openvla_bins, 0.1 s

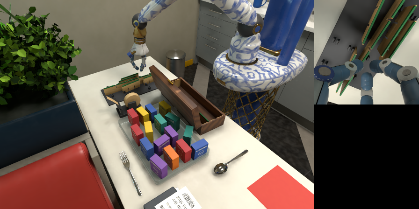R -96 -206 1087, -5 75 65, -50 -59 64, 11, tips 0 -14 147, 11 7 146, -11 7 146. Base. Camera 674, -4 -75 -66

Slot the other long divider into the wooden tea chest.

127 131 131 128 128 128 21 128 128 128 128 128 128 128 128 128 128 128 128
